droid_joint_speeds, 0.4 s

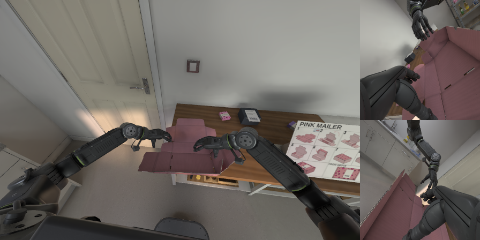R joints 29 42 -43 114 77 -64 -35, 421 -71 1023, 2 17 -98, 15 97 17, 81, tips 13 -11 103, 18 89 104, 3 90 105, -11 90 102, -24 88 85. L joints 27 51 -45 101 86 -46 -43, 480 155 970, 9 -20 -97, -41 89 -22, 81, tips 13 11 103, 18 -88 105, 3 -90 105, -10 -90 102, -23 -87 87. Torso joints 869. Base. Head 7 46. Camera 133 11 1540, 68 9 -73, 13 -99 0

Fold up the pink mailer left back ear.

[0.07, -0.46, -0.40, -0.58, -0.46, 0.03, -0.07, 0.00, 0.000, 0.000, 0.000, 0.000, 0.000, 0.000, 0.000, 0.000, 0.000, 0.000, 0.000, 0.000, 0.000, 0.000, 0.000, -0.13, 0.04, 0.20, -0.34, 0.40, 0.04, -0.49, 0.00, 0.000, 0.000, 0.000, 0.000, 0.000, 0.000, 0.000, 0.000, 0.000, 0.000, 0.000, 0.000, 0.000, 0.000, 0.000, 0.000, 0.000, 0.000, 0.000, 0.00, 0.00]
